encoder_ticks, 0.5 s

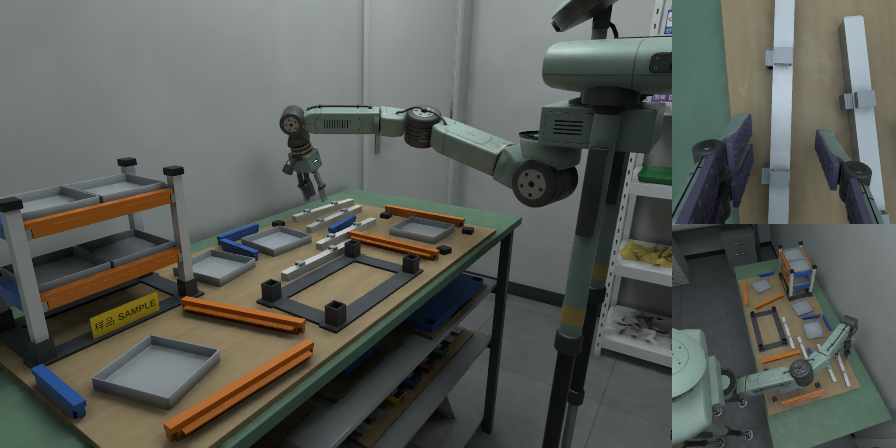R joints 15 107 -103 51 96 -103 128, 876 40 83, -4 -33 -94, -99 10 1, 50. Torso joints 613. Base. Camera -46 1160 461, 57 -76 -31, -80 -60 -1
2215,3262,874,2628,3141,870,3507,50,613,0,0,2048

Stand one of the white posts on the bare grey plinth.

2199,3254,869,2604,3134,868,3514,50,613,0,0,2048
